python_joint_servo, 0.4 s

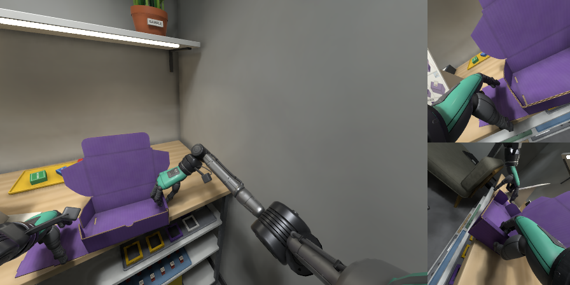R joints 62 17 -30 56 80 -85 -79, 615 -98 42, 11 19 -98, -6 98 19, 6, tips 15 42 122, 24 63 125, 6 63 124, -10 43 56, -22 42 50. L joints 46 47 -46 112 25 -71 62, 570 177 48, 17 -12 -98, -97 -17 -15, 93, tips 15 8 124, 24 -100 126, 7 -101 126, -10 -40 66, -21 -39 59. Torso joints 226. Base. Head -26 17. Camera 148 -41 491, 81 -42 -41, -43 -90 6
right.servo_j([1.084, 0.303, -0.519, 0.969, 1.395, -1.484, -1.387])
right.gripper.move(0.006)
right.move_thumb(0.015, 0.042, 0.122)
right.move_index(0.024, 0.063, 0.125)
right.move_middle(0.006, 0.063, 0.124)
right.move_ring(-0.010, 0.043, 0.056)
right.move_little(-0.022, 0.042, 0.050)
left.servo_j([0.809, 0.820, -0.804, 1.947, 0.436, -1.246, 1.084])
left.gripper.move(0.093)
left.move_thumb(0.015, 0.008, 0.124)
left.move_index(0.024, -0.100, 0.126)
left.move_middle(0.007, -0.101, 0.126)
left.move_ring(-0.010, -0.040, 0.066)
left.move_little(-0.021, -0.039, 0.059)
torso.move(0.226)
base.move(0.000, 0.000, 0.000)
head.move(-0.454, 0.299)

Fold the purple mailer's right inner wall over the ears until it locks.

right.servo_j([1.090, 0.290, -0.527, 0.924, 1.388, -1.482, -1.404])
right.gripper.move(0.003)
right.move_thumb(0.016, 0.044, 0.122)
right.move_index(0.023, 0.061, 0.124)
right.move_middle(0.007, 0.063, 0.124)
right.move_ring(-0.011, 0.043, 0.055)
right.move_little(-0.021, 0.042, 0.051)
left.servo_j([0.815, 0.814, -0.804, 1.938, 0.439, -1.246, 1.079])
left.gripper.move(0.094)
left.move_thumb(0.015, 0.007, 0.124)
left.move_index(0.024, -0.101, 0.126)
left.move_middle(0.006, -0.102, 0.126)
torso.move(0.225)
